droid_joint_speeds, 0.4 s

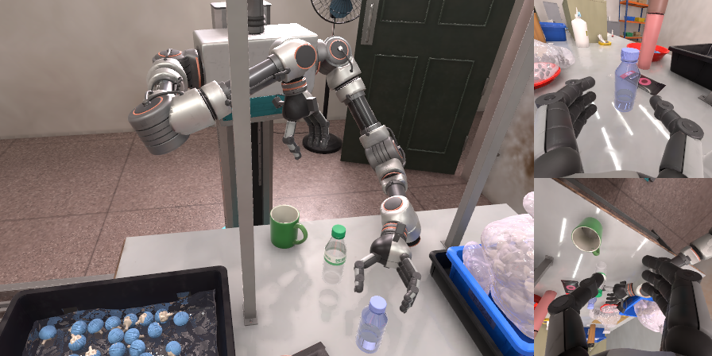R joints 89 14 -69 109 -98 100 157, 426 30 1012, 22 18 -96, -43 90 7, 56, tips 0 -38 145, 23 36 147, 0 36 147, -23 36 147. L joints 36 20 -39 68 -85 18 -151, 771 70 834, 75 -63 -18, -64 -76 0, 79, tips 0 49 145, 23 -48 146, 0 -48 146, -23 -48 146. Torso joints 610. Base. Camera 1173 -318 1475, -79 25 -57, 30 95 0

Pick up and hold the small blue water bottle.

[0.00, 0.00, 0.00, 0.00, 0.00, 0.00, 0.00, 0.56, 0.000, 0.000, 0.000, 0.000, 0.000, 0.000, 0.000, 0.000, 0.000, 0.000, 0.000, 0.000, 0.06, -0.42, 0.21, -0.50, 0.26, 0.07, -0.68, 0.46, 0.000, -0.003, 0.001, 0.000, 0.012, 0.000, 0.000, 0.012, 0.000, 0.000, 0.012, 0.000, 0.000, 0.000, 0.000, 0.000]
